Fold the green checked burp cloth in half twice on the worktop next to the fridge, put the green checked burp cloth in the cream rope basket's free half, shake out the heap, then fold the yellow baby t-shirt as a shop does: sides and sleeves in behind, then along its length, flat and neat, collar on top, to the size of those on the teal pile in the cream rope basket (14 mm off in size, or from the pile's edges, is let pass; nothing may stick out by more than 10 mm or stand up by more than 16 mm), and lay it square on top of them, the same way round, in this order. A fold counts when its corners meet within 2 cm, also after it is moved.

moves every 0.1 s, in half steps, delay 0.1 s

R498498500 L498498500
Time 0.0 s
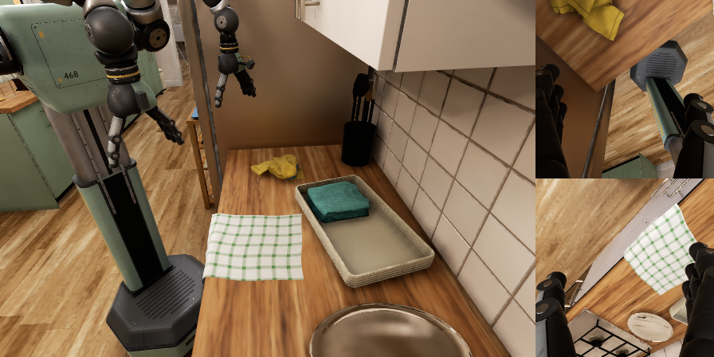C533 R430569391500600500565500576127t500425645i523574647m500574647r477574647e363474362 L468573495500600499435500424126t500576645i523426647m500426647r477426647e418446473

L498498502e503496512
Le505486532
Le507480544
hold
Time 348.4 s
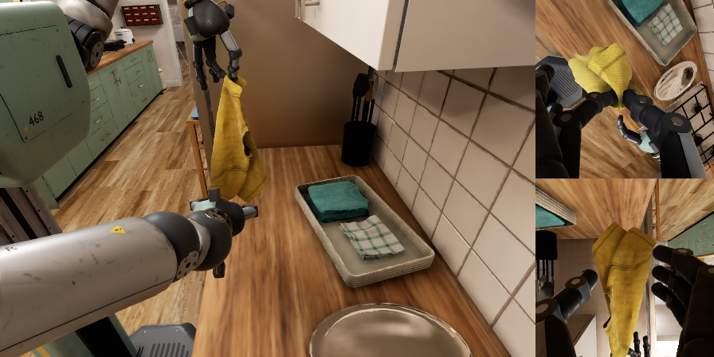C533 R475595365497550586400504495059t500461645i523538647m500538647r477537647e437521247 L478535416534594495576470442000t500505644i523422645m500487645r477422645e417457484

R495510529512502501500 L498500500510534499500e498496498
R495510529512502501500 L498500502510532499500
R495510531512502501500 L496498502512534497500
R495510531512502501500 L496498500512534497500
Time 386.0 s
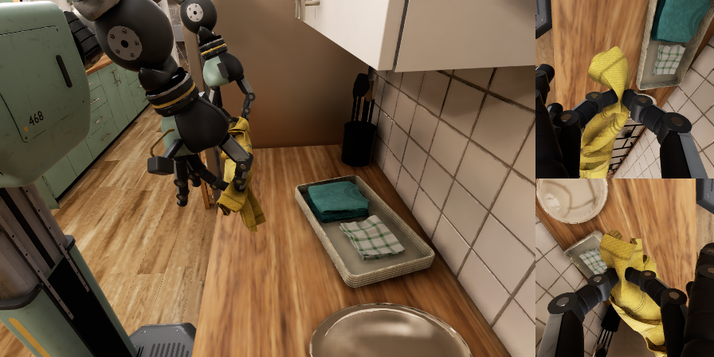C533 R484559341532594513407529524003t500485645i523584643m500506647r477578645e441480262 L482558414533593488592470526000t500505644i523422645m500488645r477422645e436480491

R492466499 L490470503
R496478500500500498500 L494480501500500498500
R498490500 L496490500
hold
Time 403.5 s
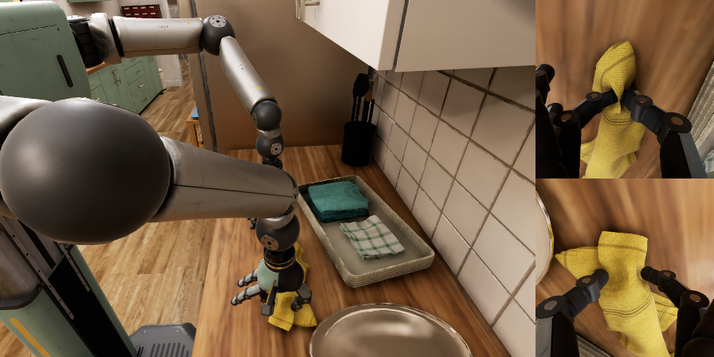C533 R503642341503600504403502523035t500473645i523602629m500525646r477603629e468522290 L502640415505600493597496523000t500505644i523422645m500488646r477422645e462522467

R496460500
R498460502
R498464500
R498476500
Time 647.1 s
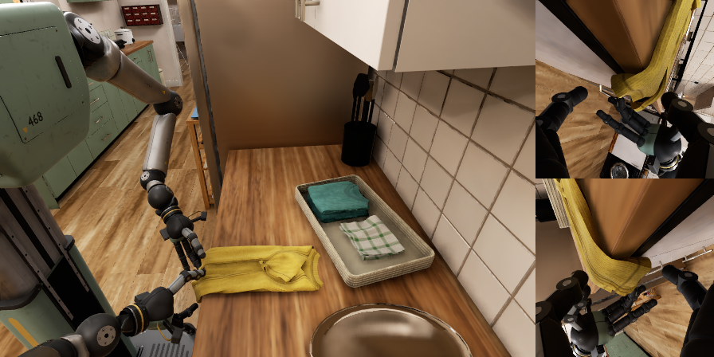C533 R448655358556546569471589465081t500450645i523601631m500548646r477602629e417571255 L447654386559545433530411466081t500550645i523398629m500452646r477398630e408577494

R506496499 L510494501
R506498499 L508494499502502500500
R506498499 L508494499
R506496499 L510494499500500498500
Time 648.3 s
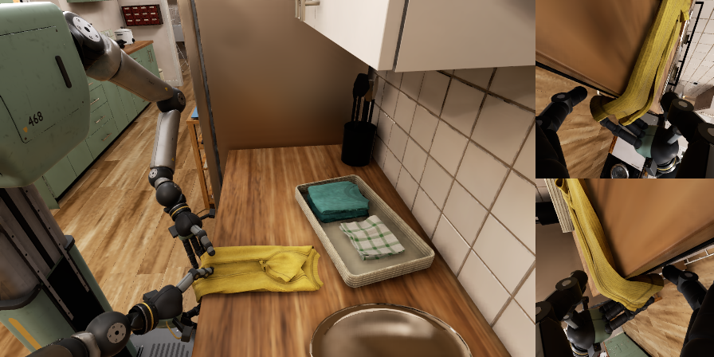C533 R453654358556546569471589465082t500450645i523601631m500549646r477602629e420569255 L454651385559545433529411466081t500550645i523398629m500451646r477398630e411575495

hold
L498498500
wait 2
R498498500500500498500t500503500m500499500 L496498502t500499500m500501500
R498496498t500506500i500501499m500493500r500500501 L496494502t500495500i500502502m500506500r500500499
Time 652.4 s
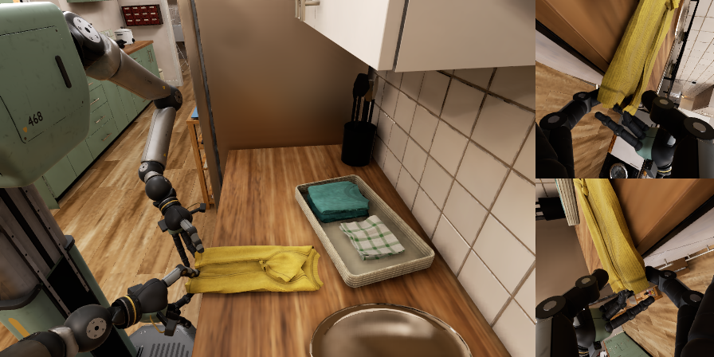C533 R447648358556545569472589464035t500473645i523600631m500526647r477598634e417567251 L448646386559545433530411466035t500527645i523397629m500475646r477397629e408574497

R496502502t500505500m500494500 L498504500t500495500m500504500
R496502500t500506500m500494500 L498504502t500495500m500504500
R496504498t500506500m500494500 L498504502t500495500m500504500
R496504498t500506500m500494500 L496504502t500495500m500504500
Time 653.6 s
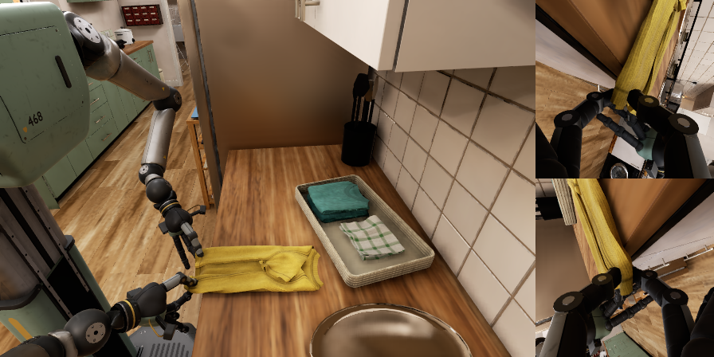C533 R445651357556545569472589465002t500489646i523603629m500508648r477598633e416569252 L447649387559545433530411466005t500511645i523397629m500488646r477397629e407574497

R498502498t500504498m500493497 L496502500t500495500m500505500
Rt500508497i500498502m500488495r500504497 Lt500494500m500506500
Rt500512495i500494505m500482492r500501500 Lt500494499m500507499
Rt500513494m500481491r500496503 Lt500497499m500504499
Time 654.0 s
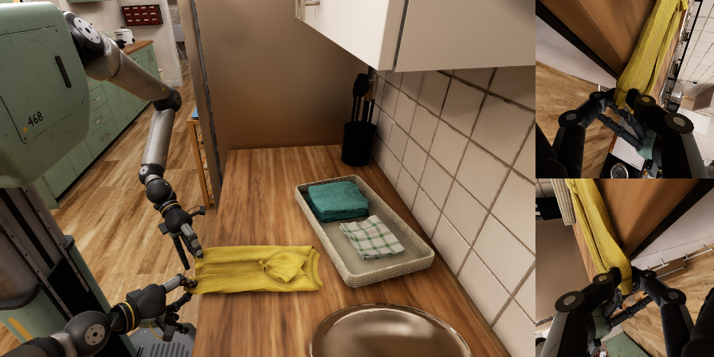C533 R445651357556545569472589465000t500490646i523602630m500508649r477599633e416569252 L447649387559545433530411466002t500509646i523397629m500489648r477397629e407575497

Ri500494505r500493506 Lt500493497i500502502m500510496r500502502
Ri500494505r500493505 Lt500489495i500504503m500515493r500504504
Ri500494505r500496503 Lt500487494i500506505m500518492r500506505
Ri500493505r500497502 Li500506505r500506505
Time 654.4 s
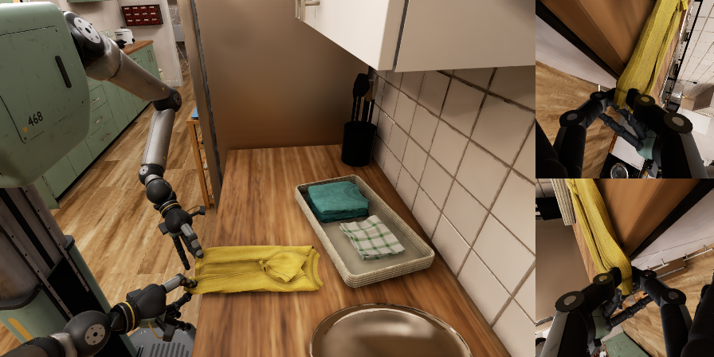C533 R445651357556545569472589465000t500490646i523595636m500508649r477591638e416569252 L447649387559545433530411466001t500508646i523400631m500490648r477399631e407575497

Rr500496503 Li500506505r500506505
Rr500498501 Li500506505r500506505
R494498501i500497502 L494498501500502502500i500507504r500507505
R492498501500498502500 L490496501500504502500i500507504r500507505
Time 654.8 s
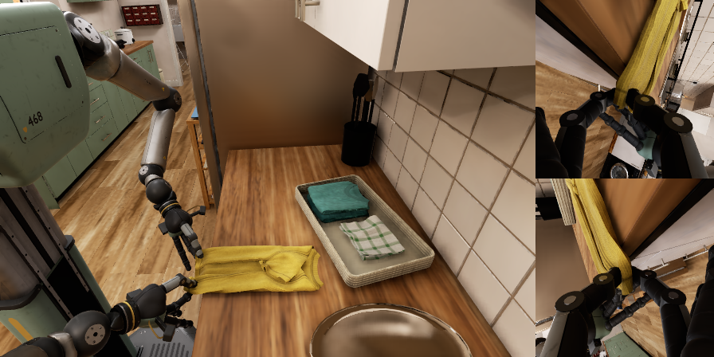C533 R445651357556545569472589464000t500490646i523589640m500508649r477588641e416569252 L447649387559545433530411466001t500508646i523407637m500490648r477406637e407575497

R488496499500496502500 L488496499498506502500i500507504
R484494500500492502500 L484494500498506502500i500507504r500505503
R478492500500490504500e509484491 L480492500500508504500i500506504r500503502
R478490498500490504500e507482489 L478492500500512504500i500506503
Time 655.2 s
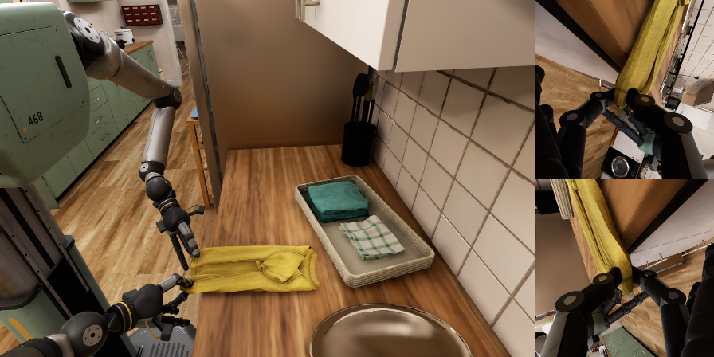C533 R442650357552546572472589463000t500490646i523587641m500508649r477584643e416567251 L444648387555546430531411465001t500508646i523415641m500490648r477413641e407573498

R478490498500490504500e497482486 L476490503498512504500i500506503r500502501
R478490498503488506500e492480485 L476488501498512504500r500501500
R478488498501488506500e490480483 L476490501498512504500
R478488498500488504500e492480485 L478490500499512506500r500501501
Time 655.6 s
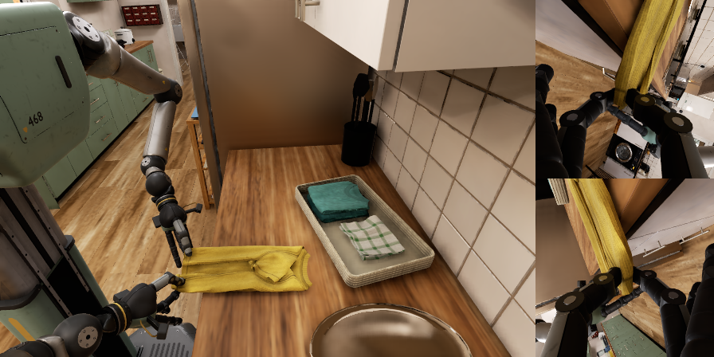C533 R438648357544547576471588462000t500490646i523587641m500508649r477584643e416563248 L439646387547548426530412463001t500508646i523421645m500490648r477415642e407569501

R478488500500488504500e497482488 L480488500499512506500r500504502
R480488500501490506500 L480488500499512506500r500503501
R480486500501490510500 L480486500499510508500r500499499
R480484500502492514500 L480484500499506512500r500501500e509478511
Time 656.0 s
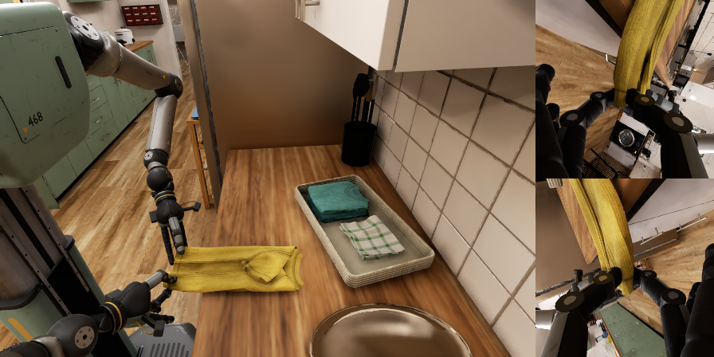C533 R433646357536549579470587460000t500490646i523587641m500508649r477584643e415559245 L435644387538549422531413461000t500508646i523422645m500490648r477418644e408565504

R478486498502494514500 L478484500499506512500r500503501e509478509
R478484498501494512500e491480487 L478484500497508512500
R480484498501492512500e486482485 L480484500498508514500r500503501
R482484498502492514500e491480487 L482482500498506514500r500502501
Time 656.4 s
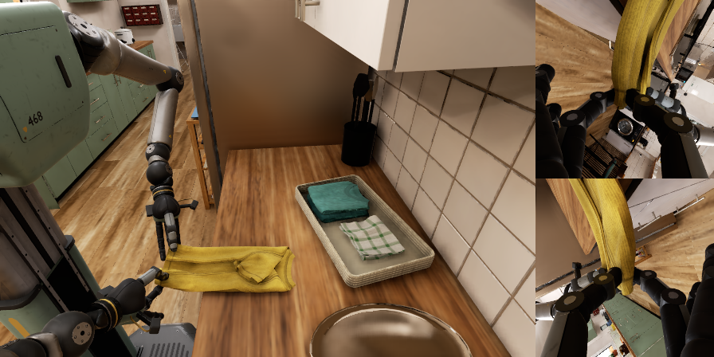C533 R429643357527551581464584459000t500490646i523587641m500508649r477584643e414555243 L430641387529551419538416460000t500508646i523422645m500490648r477421644e409560506

R486482500502492514500 L486484500497506512500
R490482501502494514500 L492482499497506512500
R496482500500498514500 L496482500500504514500
R498482500500500516500 L498482502500500516500
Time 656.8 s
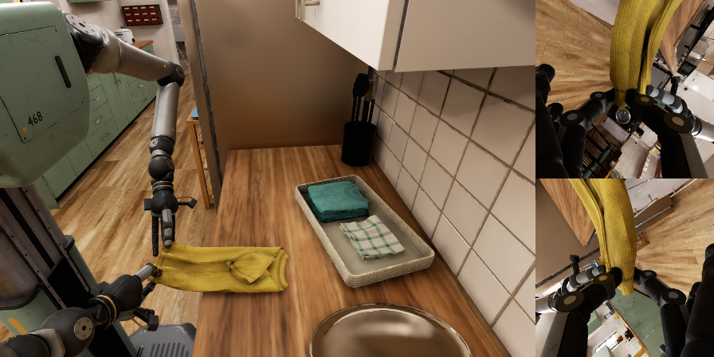C533 R426639357518553583457580458000t500490646i523587641m500508649r477584643e413550240 L428637387521553417545420460000t500508646i523422645m500490648r477422645e410557508

R502482502500504518500 L500482502500496518500
R504482502500506518500 L506482499500494518500
R508480499500506518500 L510480499500492518500
R512480499498506518500 L512480501500492518500
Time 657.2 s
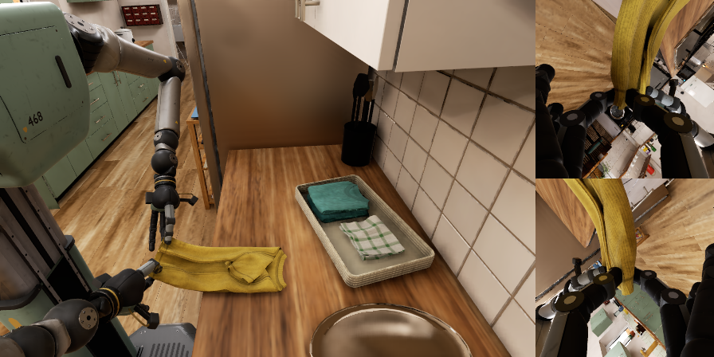C533 R427635357514555582445574460000t500490646i523587641m500508649r477584643e413547239 L429634387516555418556427462000t500508646i523422645m500490648r477422645e411553509

R516480500498508518500 L514482500500494520500
R516480502500508520500 L520480500500494520500
R520480502500506520500 L520480502500494518500
R524480501500506518500 L522480502500492518500
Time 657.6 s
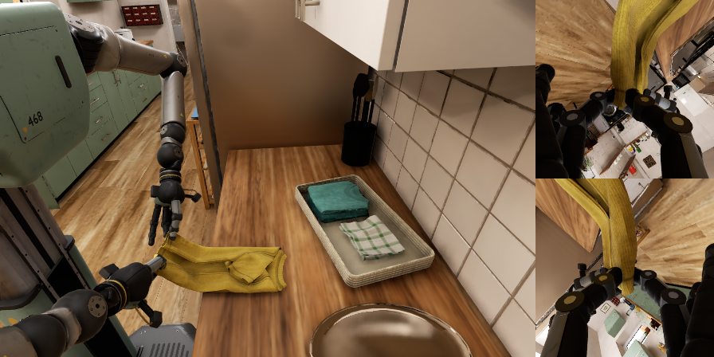C533 R431631357510557581433564463000t500490646i523587641m500508649r477584643e413544238 L433630387512557419569436465000t500508646i523422645m500490648r477422645e413550510

R524480501500506516500 L526480499500492516500
R524482501500506514500 L524482499500494516500
R520486500497504512500 L522486502499496512500
R516488500499504510500 L518490502501496508500
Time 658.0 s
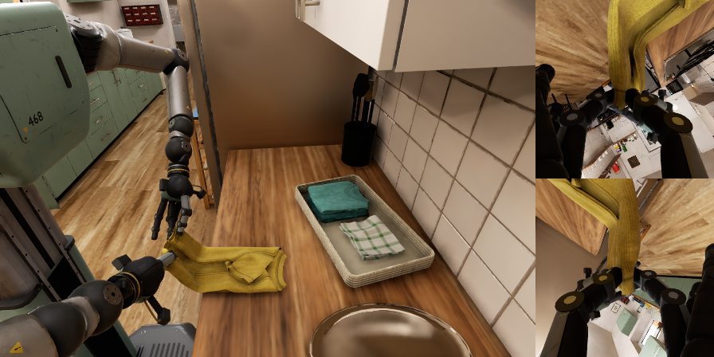C533 R437627357507558581424556467000t500490646i523587641m500508649r477584643e415541238 L438626387510558419578445470000t500508646i523422645m500490648r477422645e416547510

R512492501501502506500 L510492501501498506500
R506494501500500504500 L506494499500500504500
hold
R498498500
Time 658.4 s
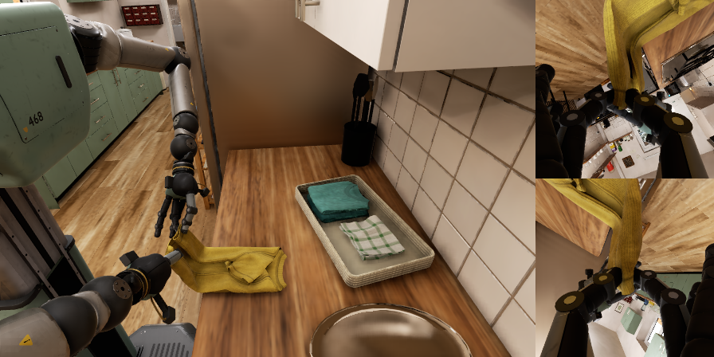C533 R440626357506559581421552468000t500490646i523587641m500508649r477584643e417540239 L441624387508559420580448470000t500508646i523422645m500490648r477422645e418546509

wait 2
R500498500500502502500 L500496500500498502500
R504496500498504504500 L504494500500496504500
R510492499499504506500 L510492501501496508500
R514488500499506510500 L514490500499494510500
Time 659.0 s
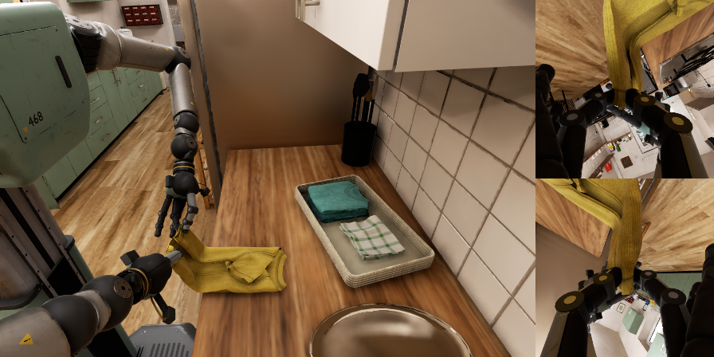C533 R440626357506559580420551469000t500490646i523587641m500508649r477584643e417540239 L442624387509559420581449471000t500508646i523422645m500490648r477422645e418545509

R518486500500508514500 L522486500499492512500
R520486500498508516500 L526486499502492516500e523486493
R526484499498508516500 L530486499502490518500
R528486499498510518500 L532486499502490518500
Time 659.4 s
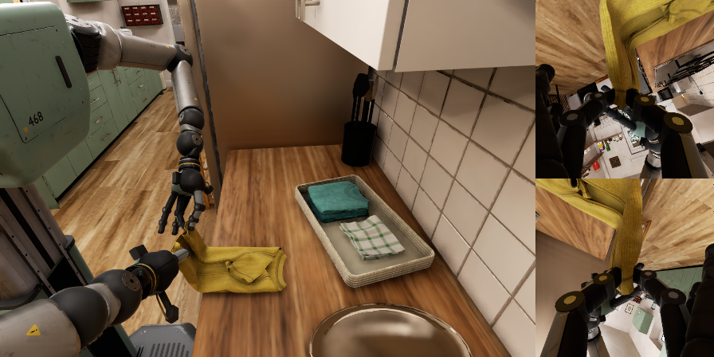C533 R444623357504560580414542473000t500490646i523587641m500508649r477584643e418539239 L446621387507560420587458476000t500508646i523422645m500490648r477422645e421543509

R526488499498510518500 L530488499502490518500
R526490499498510518500 L528490499502488518500
R526492499498510518500 L530492499502488518500
R528492501498512518500e523492510 L530494499502490518500
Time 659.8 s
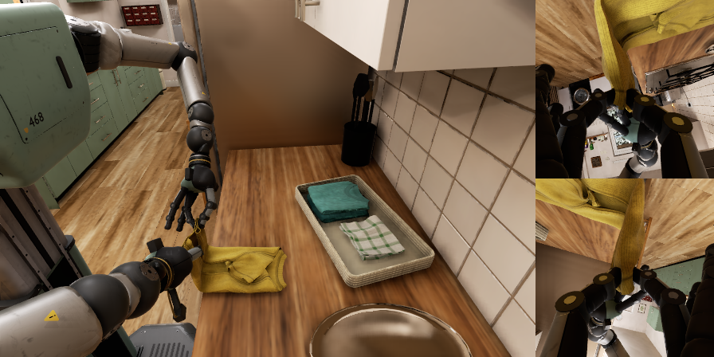C533 R451621356502562579407530479000t500490646i523587641m500508649r477584643e421538240 L454619386505562421594471483000t500508646i523422645m500490648r477422645e425542507

R528496501496512519500 L532496499502490518500
R530498499498510516500 L532498499500490516500
R530500499498510514500 L532502501502490516500
R530502499498510514500 L532502499502490514500
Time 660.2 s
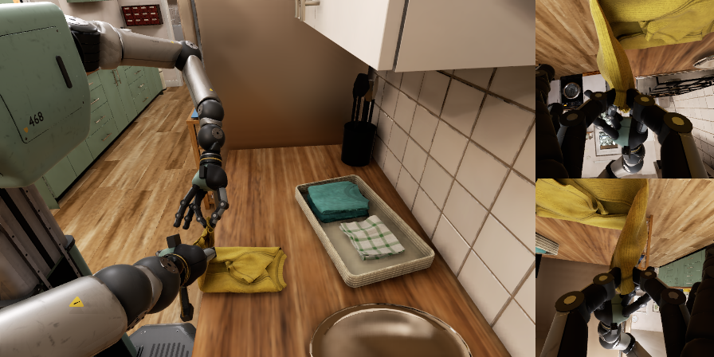C533 R458620356500563578402516487000t500490646i523587641m500508649r477584643e426537242 L461618386503563422598484490000t500508646i523422645m500490648r477422645e429541504

R530504501497510512500 L532504499501490512500
R532508501497510512500 L532510501501490512500
R534510500497510512500 L532512499501490512500
R534512500499510512500 L532512499501490512500
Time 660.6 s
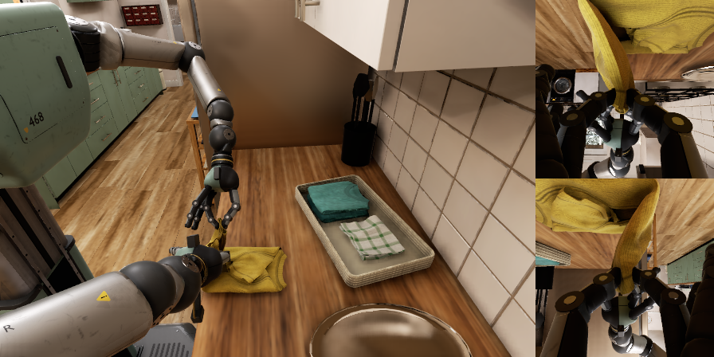C533 R465621356500564577400506494000t500490646i523587641m500508649r477584643e430537244 L468620386502564423600494498000t500508646i523422645m500490648r477422645e433542502

R532514501499510512500 L532514499501490512500e522502482
R530514499497510512500 L530516499502490514500
R530514499497510512500 L530514499503490514500
R530514499497510512500 L528514501503490512500
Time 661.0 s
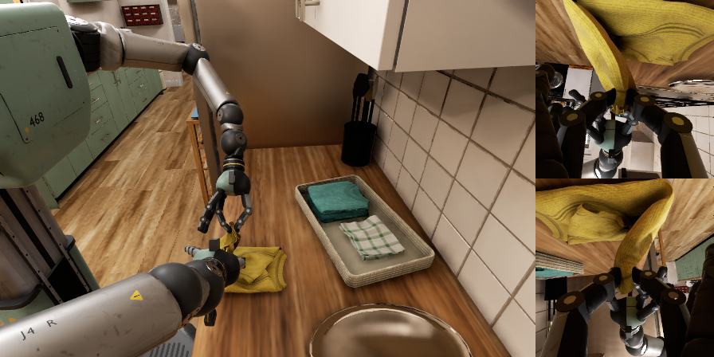C533 R472625356499565576400496502000t500490646i523587641m500508649r477584643e434539247 L476623386502565424600504505000t500508646i523422645m500490648r477422645e437543498

R528516501497508512500 L528514501501490510500
R526516501499508510500 L526518501501490510500
R524516501499510510500 L524518499501490510500
R524518499497510508500 L522520500501490510500
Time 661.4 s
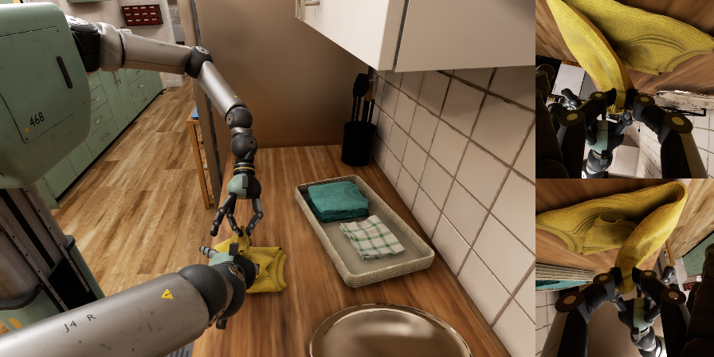C533 R479628356498566575401487509000t500490646i523587641m500508649r477584643e438541251 L482627386502566425598512513000t500508646i523422645m500490648r477422645e440544494

R524520499497508508500 L522520500501492510500
R522522500499508510500 L522522500501492508500
R520522500499508508500 L522522500501492508500
R518520500499508508500e516508518 L518520498501492508500
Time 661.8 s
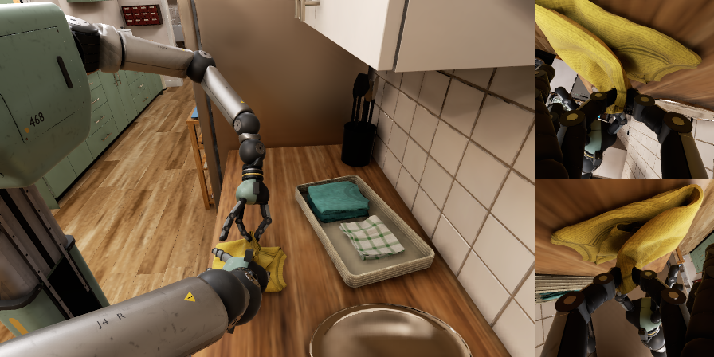C533 R485633356498567575403480515000t500490646i523587641m500508649r477584643e441544254 L488631385502566425596520519000t500508646i523422645m500490648r477422645e442547490

R514516500499506506500e516506518 L514516498501494506500
R510514501498506504500e514504515 L510514499500496504500
R506510499498504504500e509506511 L506510501500496504500
R504506500500502502500 L502506502
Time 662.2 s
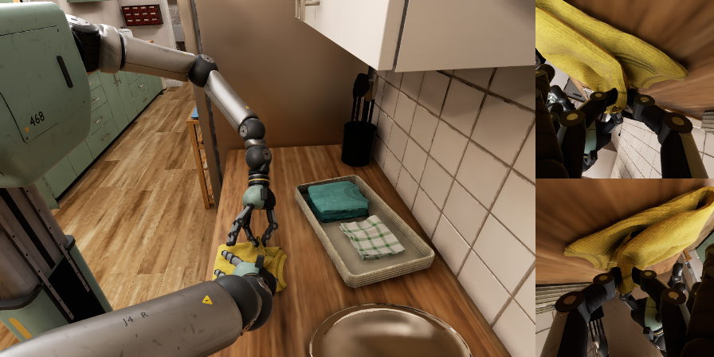C533 R488637355499567574405476520000t500490646i523587641m500508649r477584643e443545257 L492636385502567425594524524000t500508646i523422645m500490648r477422645e444549487

hold
hold
hold
hold
R498498500500500502500 L500498500500500502500
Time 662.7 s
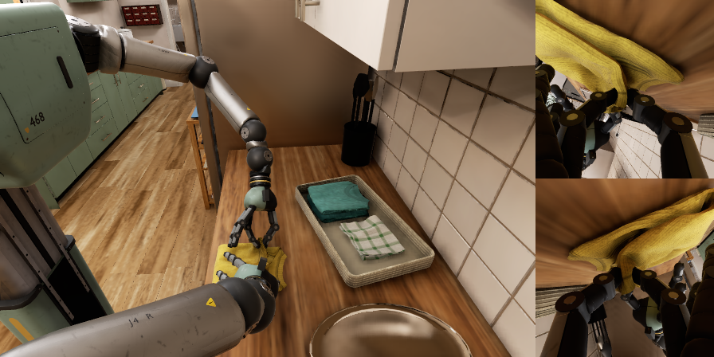C533 R489638355499567574406475521000t500490646i523587641m500508649r477584643e444546258 L492637385502567425594525525000t500508646i523422645m500490648r477422645e444550487

R500498502
R502500502500500502500 L502500500500498502500
R502502500498502504500 L504502500500498504500
R502502500499502506500 L506502499501500506500
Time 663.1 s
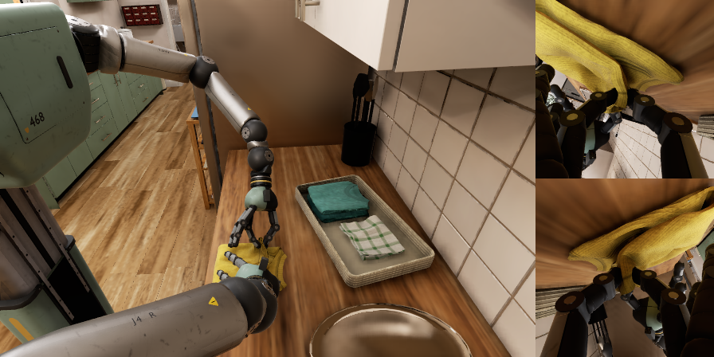C533 R489638356498567574406473521000t500490646i523587641m500508649r477584643e444546258 L493637385501567426593527525000t500508646i523422645m500490648r477422645e445550486

R504502500499500508500 L506502501501500508500
R506502499499500508500 L506504501501498508500
R504502502499502508500 L508504499501498508500
R504502502499502508500 L508502499501498508500
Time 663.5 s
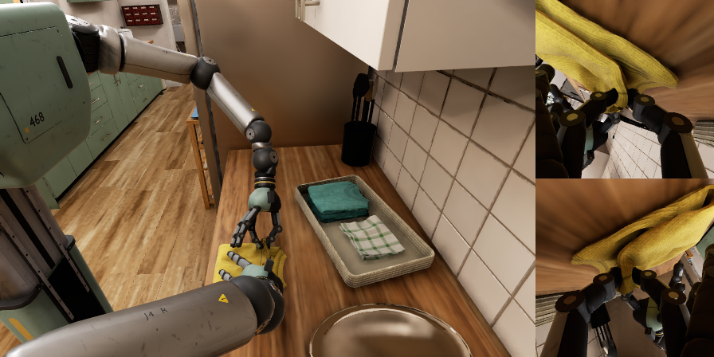C533 R491639355494567574408468522000t500490646i523587641m500508649r477584643e446546260 L494638385498567426591532526000t500508646i523422645m500490648r477422645e447550484

R504502502499500508500 L508502499501498508500
R506502499499500508500 L508504499501500508500
R506504499499502508500 L508504499501500510500
R506504499499502508500 L508502501501498508500
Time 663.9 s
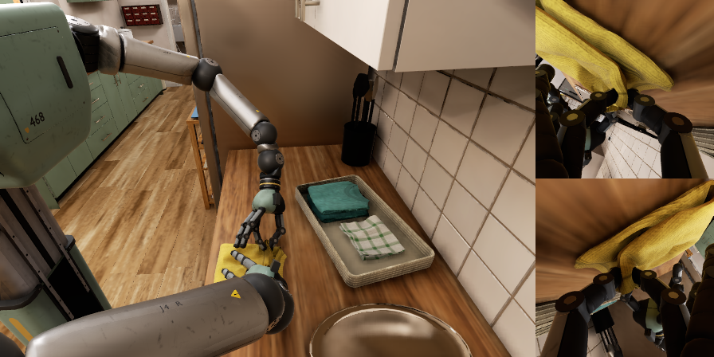C533 R492640355491567573410462523000t500491646i523587641m500508649r477584643e448547263 L497639385494567426589537527000t500508646i523422645m500490648r477422645e449551480

R504502502499502508500 L506502499501498506500
R502500502501500506500 L504502502501500506500
R502500500500500504500 L504502502501500506500
R502500500
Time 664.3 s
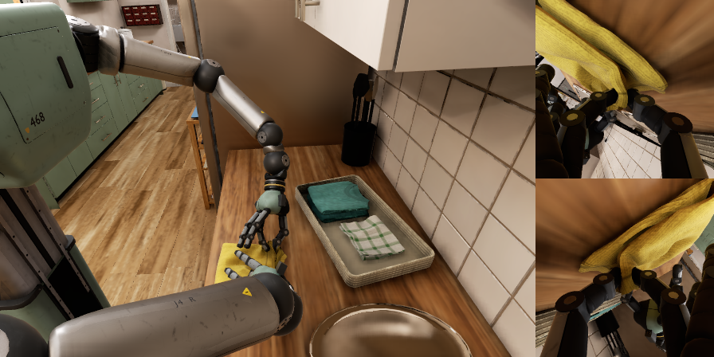C533 R493641355488567573413457524000t500491646i523587641m500508649r477584643e450547265 L498640385491567426586542528000t500508646i523422645m500490648r477422645e451551477

R500500500498500502500 L500500500500500502500
hold
L498498500
hold
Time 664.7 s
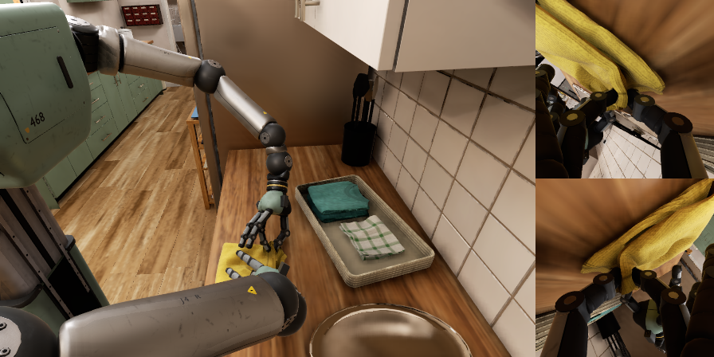C533 R494641355486567573414456524000t500491646i523587641m500508649r477584643e451547266 L499640385490567427585544528000t500508646i523422645m500490648r477422645e452551476

hold
Rt500512495i500501499 Lt500488495m500517492
Rt500507496i500504497m500488493r500508495 Lt500494496i500494497m500511494r500494497
Rt500497498i500508494m500500496r500514490 Lt500504498i500486492m500500497r500484491
Rt500491499i500510493m500509498 Lt500511499i500479487m500493499r500481489
Rt500489500i500511492m500510499r500514489 Lt500512499i500482488m500492499r500483489
Rt500490500i500509492m500510500 L498498500t500511500i500487491m500492500r500489491
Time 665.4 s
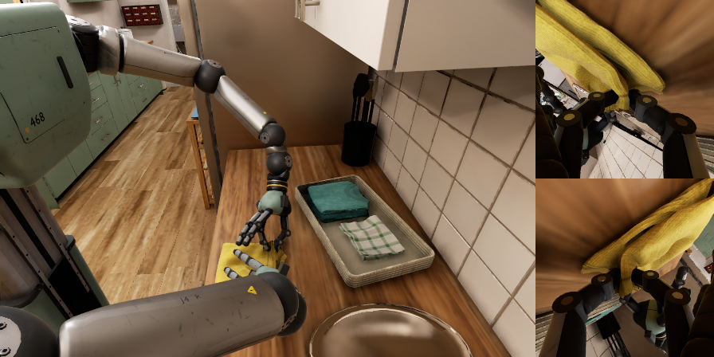C533 R494641355486567573414456524004t500488645i523593637m500510646r477593637e451547266 L499640385490567427585544528005t500511645i523410638m500488646r477409638e452551476

Rt500495500m500505500 Lt500505500m500496500
Ri500503497r500503497 Lr500496496
Ri500504496 Lr500496496
R500498502i500504496 Lr500496496
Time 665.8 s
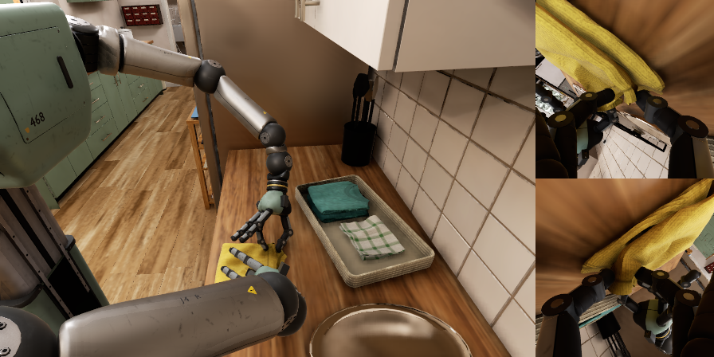C533 R494641355486567573414456524021t500480645i523599633m500518646r477602630e451547266 L499640385490567427585544528021t500520645i523398630m500482646r477402633e452551476

Rr500503497 L498498500
L500498500
R500496500
Ri500504496 L500496502
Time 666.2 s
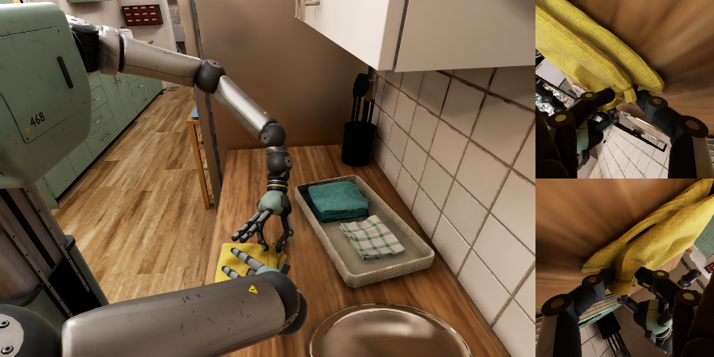C533 R494641355486567573414456524021t500480645i523598633m500518646r477600631e451547267 L499640385490567427585544528021t500520645i523399630m500482646r477402633e452551475

R500498500 L500496502r500496496
R502498500 L502498502
R506498499i500504496 L504498502
R510498497 L506498503
